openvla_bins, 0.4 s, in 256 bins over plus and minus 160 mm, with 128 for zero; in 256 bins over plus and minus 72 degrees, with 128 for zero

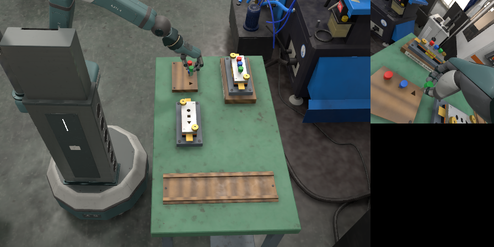R 23 -231 1495, -1 60 80, 99 9 -6, 14, tips 15 33 125, 24 62 126, 7 62 125. Base. Camera 1171, 1 -60 -80

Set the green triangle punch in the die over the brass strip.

128 125 123 128 128 128 0 128 128 128 128 128 128 128 128 128 128 128 128
